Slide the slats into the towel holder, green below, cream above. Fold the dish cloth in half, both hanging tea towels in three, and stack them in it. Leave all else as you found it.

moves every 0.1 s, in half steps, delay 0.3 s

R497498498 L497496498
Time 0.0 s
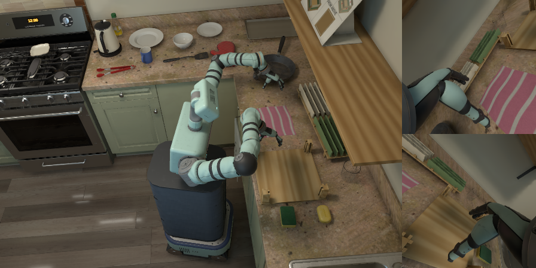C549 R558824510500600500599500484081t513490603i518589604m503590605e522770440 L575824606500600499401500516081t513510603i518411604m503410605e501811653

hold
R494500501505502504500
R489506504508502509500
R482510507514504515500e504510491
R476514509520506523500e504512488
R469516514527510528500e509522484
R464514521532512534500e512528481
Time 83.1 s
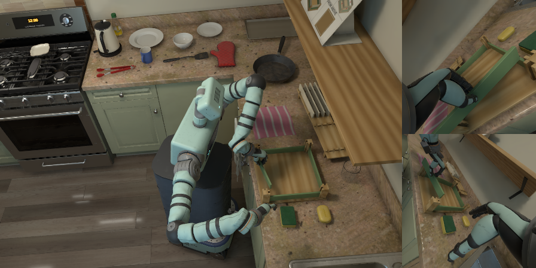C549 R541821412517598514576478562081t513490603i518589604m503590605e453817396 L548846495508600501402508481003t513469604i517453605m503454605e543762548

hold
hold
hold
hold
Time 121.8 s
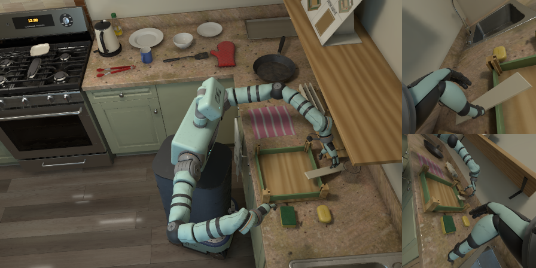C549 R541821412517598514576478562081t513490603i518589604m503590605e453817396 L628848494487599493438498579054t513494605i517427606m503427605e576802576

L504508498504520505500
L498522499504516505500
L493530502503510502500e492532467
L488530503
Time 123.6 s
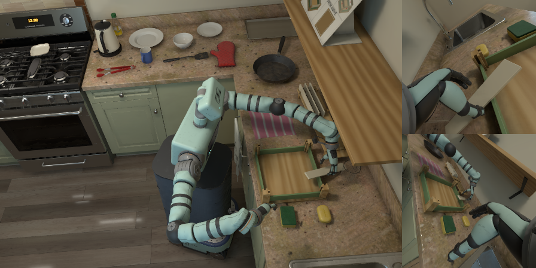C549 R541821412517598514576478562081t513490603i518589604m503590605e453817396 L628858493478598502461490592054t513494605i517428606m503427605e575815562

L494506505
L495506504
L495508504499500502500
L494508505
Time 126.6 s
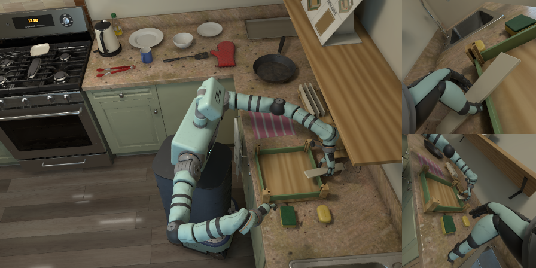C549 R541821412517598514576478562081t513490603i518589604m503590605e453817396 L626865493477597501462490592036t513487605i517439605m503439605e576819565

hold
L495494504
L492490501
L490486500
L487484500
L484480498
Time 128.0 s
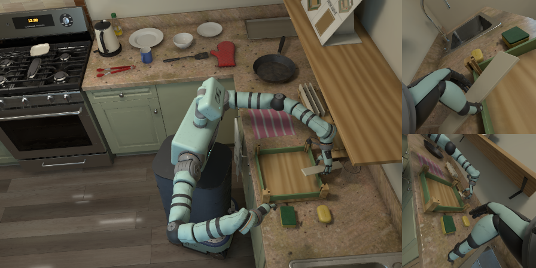C549 R541821412517598514576478562081t513490603i518589604m503590605e453817396 L620855490478597501461490592035t513487604i518440605m503439605e576813569

L484464498
L484464498
L487464498
L487462498
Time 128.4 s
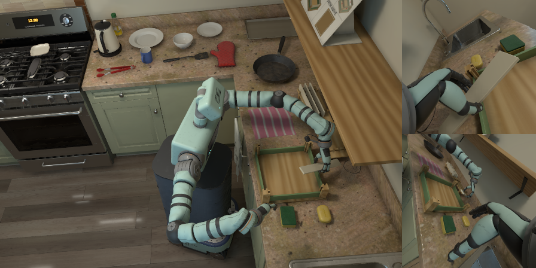C549 R541821412517598514576478562081t513490603i518589604m503590605e453817396 L617850489478597501461490592035t513487604i518440605m503439605e576809570

L486464499
L487468498e494482495
L488472499e496480489
L490476500
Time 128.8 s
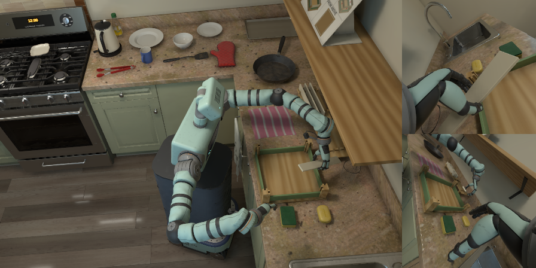C549 R541821412517598514576478562081t513490603i518589604m503590605e453817396 L614841488478597501462490592035t513487604i518440605m503439605e575805569

L492478501
L493484502
L496488502
L496492502
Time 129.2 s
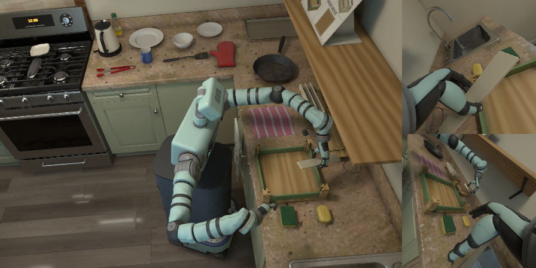C549 R541821412517598514576478562081t513490603i518589604m503590605e453817396 L612835487477597501462490592035t513487604i518440605m503439605e574801569

hold
hold
R498496506t500502501i500498501m500497500 L498496503498502499500
R501496508501498498500t500508501i500492501m500492500 L495496504497504498500
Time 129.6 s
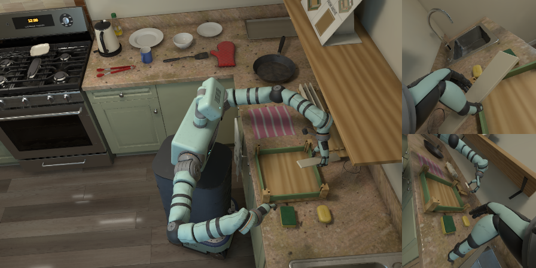C549 R541821412517598514576478562081t513490603i518589604m503590605e453817396 L611833486477597501462490592035t513487604i518440605m503439605e574800569

R503496512t500511501i500489501m500488500 L492496504497504498500
R506496515501498498500t500512500i500488500m500488500 L491496506497504498500
R507496518502496497500t500512500i500489500m500488500 L491494506495504496500
R509496522504496495500t500512500i500489500m500488500 L490494507494506495500
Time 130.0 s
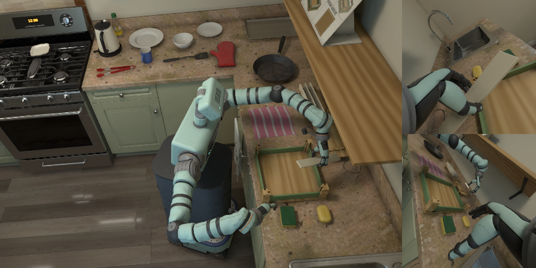C549 R541821413517597515575477562081t513493604i518586605m503586605e454817396 L611833486478598501463491592035t513487604i518440605m503439605e574800570

R512494524504496495500t500514500i500488500m500488500 L487496508492508494500
R514494525504494495500t500512500i500488500m500488500 L485496506490508493500
R516496529504494495500t500505500i500497500m500499500 L484494505490508493500
R516494532504494495500t501518495i500489497m500494498 L482492507490510493500
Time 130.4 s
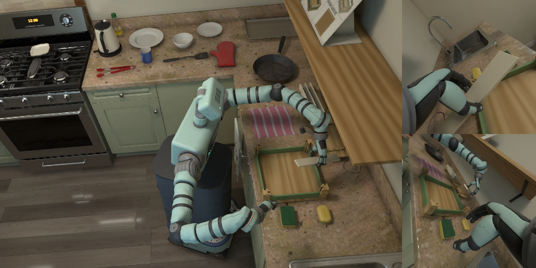C549 R544821416519597517573475563051t513508605i518570606m504571605e456818396 L609833487481598498466495594035t513487604i518440605m503439605e575800573

R518494533505492494500t500502500i500497500m500497500 L481494508489512492500
R519494534506492492500t500507499i500493499m500496500 L481494508488512493500
R521494536506492495500t502517494i499487496m500492498 L481494508488512493500
R521494536506492495500t500496501i500502500m500499500 L481494508488510493500
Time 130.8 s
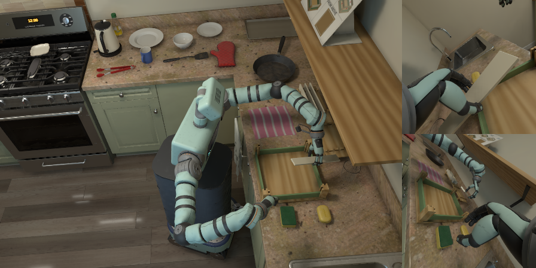C549 R548820422521596520569471566028t513521604i518560605m504562605e461821396 L606832487486599492473504596035t513487604i518440605m503439605e576802579

R521494536506494492500m500502501 L481494508488510493500
R519494534506494492500i501509503 L480494507486512492500t499485497m501507498
R519494534506492495500 L480494507486512492500
R521494536506492495500 L480494507486510495500
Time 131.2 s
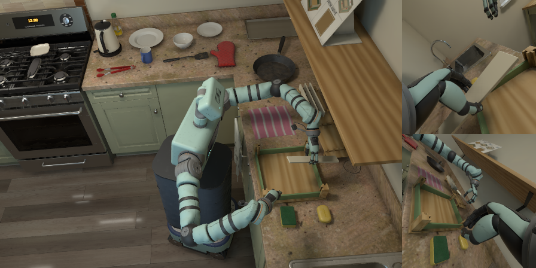C549 R553820430524594526564465569007t514533601i517549603m504555604e467824396 L602832488492598484481514597035t513487604i518440605m503439605e576805585

R521494536506492495500 L482496507488510496500
R519494534506492495500 L482494507486510495500
R519494534506492495500 L481494508486510495500t501485498
R521494536506494495500 L481494508485512496500
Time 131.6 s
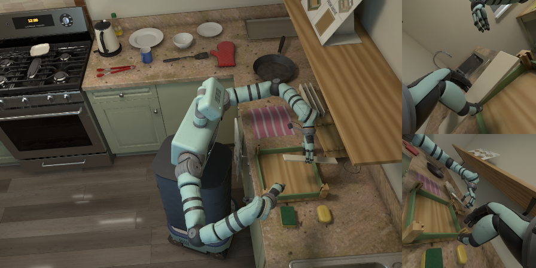C549 R558819437526591532558459570026t513520604i518558606m504559605e474828397 L598831489495597474491525596035t512487604i518440605m504439605e576808591

R521494536508494493500 L480494507485512496500
R519496534508492493500 L480496507486510495500
R519494534506492495500 L481496506485510496500
R522494534506492495500 L482494507485510496500
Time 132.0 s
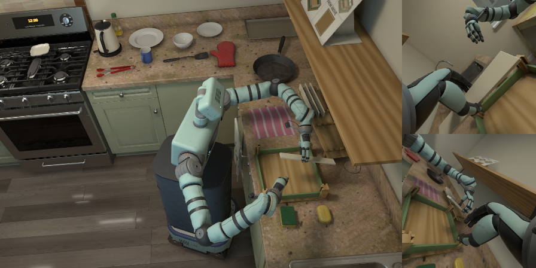C549 R563818445527588538552453571026t513520604i518558606m504559605e481831399 L595830490497593464500536593035t512487604i518440605m504439605e576813595

R522494534506492495500 L482494507487508498500
R519494534506494495500 L481496506486508499500e497522510
R519494534508494496500 L480496507484510498500t502485498
R519494534508492496500 L481494508485510496500
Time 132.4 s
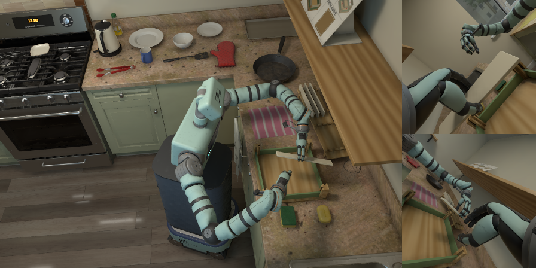C549 R568818452528585544546447572026t513520604i518558606m504559605e489834401 L591829490497589455508545589035t512488604i518440605m504439605e576818599

R520496533506492495500 L482494507486510499500
R520494533506494495500 L482496504486510499500
R522494534508494496500 L482496504486508499500
R519496534508492496500 L481494506486508499500
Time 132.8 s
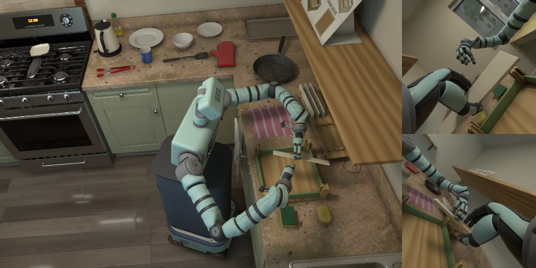C549 R573817460528582551540442571026t513520604i518558606m504559605e496837405 L587829491495584445515555582035t513488604i518440605m504440605e575823602

R518494533506492495500 L481494506486508499500
R519494532505494496500 L484496505487508500500
R517494528507496498500 L484496505489508502500
R514494525507496498500 L485496504489508502500
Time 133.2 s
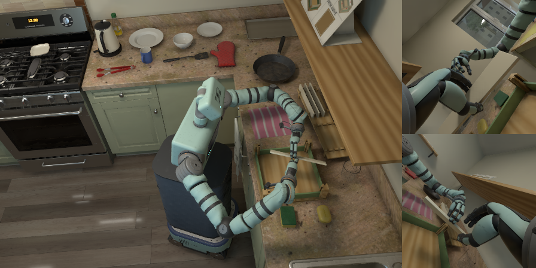C549 R578816467527578557534437570026t513520604i518558606m504559605e503839410 L584828492492577437520563575035t514488604i518440605m504440605e574830603

R512496521505494496500 L488496503490506500500
R511498518504496498500 L489496504492504501500
R508496516504498498500 L490496503493504502500
R505496514502498497500 L490496503494504501500
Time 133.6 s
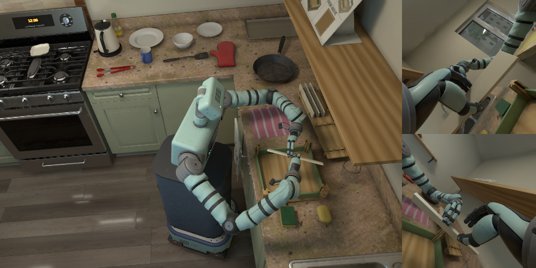C549 R582816474526574562530433568026t513520604i518558606m504559605e509840415 L580827493487571431524570567035t514488604i518440605m504440605e573837603

R503496510501498498500 L492496501496502499500
R502496507 L494498501
hold
hold
